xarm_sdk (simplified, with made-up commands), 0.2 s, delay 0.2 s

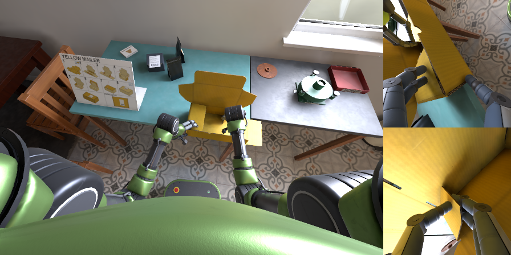R 527 -185 830, 55 14 -82, 50 73 47, 0, tips 0 1 141, 12 13 148, -12 13 147. L 440 32 850, 43 -56 -70, -41 57 -71, 72, tips 0 44 146, 12 -47 147, -12 -44 146. Base. Camera 90 4 1622, 43 2 -90, 5 -100 0
right.set_servo_cartesian([527.4, -185.5, 829.7, 150.3, 19.3, 134.6])
right.set_gripper_position(0)
right.move_thumb(0.0, 1.2, 140.6)
right.move_index(11.5, 13.3, 147.6)
right.move_middle(-11.5, 13.0, 147.4)
left.set_servo_cartesian([440.4, 32.3, 849.7, -134.8, 1.0, -143.5])
left.set_gripper_position(487)
left.move_thumb(0.0, 43.8, 145.8)
left.move_index(11.5, -46.7, 146.8)
left.move_middle(-11.5, -44.3, 145.7)
base.move(0.0, 0.0, 0.0)

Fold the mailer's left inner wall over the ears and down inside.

right.set_servo_cartesian([524.7, -183.4, 820.0, 150.9, 18.3, 135.2])
right.move_thumb(0.0, 23.4, 125.8)
right.move_index(11.5, -14.2, 133.4)
right.move_middle(-11.5, -15.5, 133.6)
left.set_servo_cartesian([451.6, 38.1, 852.0, -143.3, 5.7, -157.2])
left.set_gripper_position(475)
left.move_thumb(0.0, 43.9, 145.3)
left.move_index(11.5, -47.0, 146.8)
left.move_middle(-11.5, -40.6, 146.4)
base.move(-0.1, 0.1, 0.0)
